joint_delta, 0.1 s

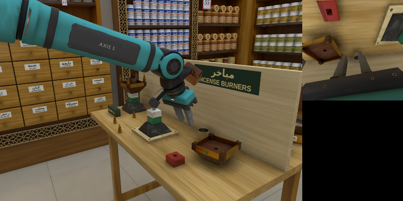R joints 16 -1 109 7 47 -15, 706 -164 120, 43 -3 -90, 8 100 1, 30. Camera 110 -588 395, 68 68 -27, 70 -72 -3

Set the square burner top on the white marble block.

R548517495546488405500
